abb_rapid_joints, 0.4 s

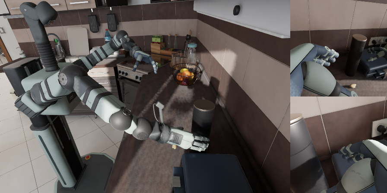R joints 123 8 -27 67 -37 13 65, 738 -294 1013, 53 67 -53, 79 -61 1, 81, tips 13 -10 103, 18 89 104, 3 90 105, -11 90 102. L joints 115 36 97 100 48 1 5, 542 -26 1165, 0 -83 -56, -100 0 -1, 81, tips 13 10 103, 17 -89 104, 4 -89 106, -11 -90 102. Torso joints 664. Camera 642 -738 1431, -13 86 -50, 99 11 -7
T_ROB_R: MoveAbsJ [122.8,7.7,-27.1,67.5,-37.0,12.9,65.3], vmax, fine, tool0;
T_ROB_R: g_MoveTo 80.6;
T_ROB_R: Set_thumb [12.9,-10.3,102.9];
T_ROB_R: Set_index [17.5,88.9,104.3];
T_ROB_R: Set_middle [2.9,89.5,105.1];
T_ROB_R: Set_ring [-11.0,90.1,101.7];
T_ROB_L: MoveAbsJ [115.4,35.7,97.0,100.1,48.1,1.3,4.9], vmax, fine, tool0;
T_ROB_L: g_MoveTo 80.6;
T_ROB_L: Set_thumb [12.9,10.3,103.3];
T_ROB_L: Set_index [17.4,-89.1,103.9];
T_ROB_L: Set_middle [3.5,-89.2,105.5];
T_ROB_L: Set_ring [-10.7,-90.2,102.1];
Set_torso [663.9];

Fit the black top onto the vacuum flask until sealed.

T_ROB_R: MoveAbsJ [128.0,12.0,-31.7,72.6,-43.9,11.8,59.8], vmax, fine, tool0;
T_ROB_R: Set_thumb [12.7,-11.1,103.5];
T_ROB_R: Set_index [17.4,89.8,104.5];
T_ROB_R: Set_middle [3.0,90.3,105.8];
T_ROB_R: Set_ring [-10.9,89.7,102.2];
T_ROB_L: MoveAbsJ [115.4,35.7,97.0,99.9,48.1,1.3,4.9], vmax, fine, tool0;
T_ROB_L: Set_thumb [12.7,10.5,103.2];
T_ROB_L: Set_index [17.3,-89.1,103.9];
T_ROB_L: Set_middle [3.6,-89.3,105.5];
T_ROB_L: Set_ring [-10.7,-89.3,102.1];
